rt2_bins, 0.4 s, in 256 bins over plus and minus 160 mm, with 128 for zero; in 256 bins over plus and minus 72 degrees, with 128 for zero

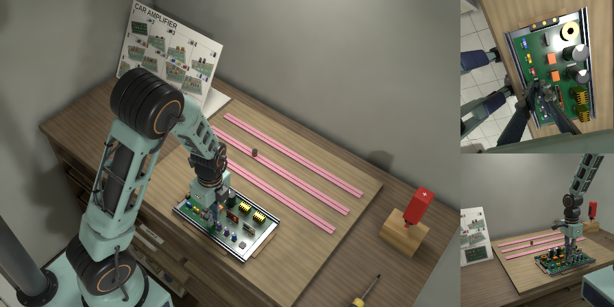R 364 8 71, 0 0 -100, 100 -1 0, 11. Base. Camera -132 -469 1170, 49 41 -77, 63 -77 0

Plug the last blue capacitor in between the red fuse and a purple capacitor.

0 128 128 121 128 128 128 255 128 128 128
